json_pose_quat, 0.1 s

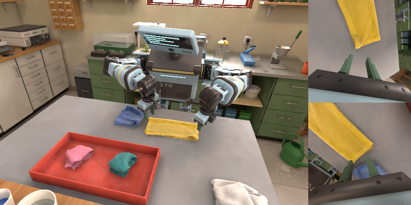R 526 -73 908, -25 0 -97, 84 -50 -22, 38. L 578 203 925, -34 -2 -94, -81 52 28, 38. Base. Camera 1348 124 1476, -85 -18 -50, -22 98 2
{"right": {"position": [0.526, -0.073, 0.908], "rotation": [0.064, -0.860, -0.494, 0.110], "gripper": 0.038}, "left": {"position": [0.578, 0.203, 0.925], "rotation": [0.153, 0.486, -0.857, -0.075], "gripper": 0.038}, "base": [0.000, 0.000, 0.000]}

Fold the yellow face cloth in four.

{"right": {"position": [0.517, -0.069, 0.914], "rotation": [0.044, -0.898, -0.426, 0.099]}, "left": {"position": [0.586, 0.201, 0.940], "rotation": [0.133, 0.432, -0.890, -0.057]}}
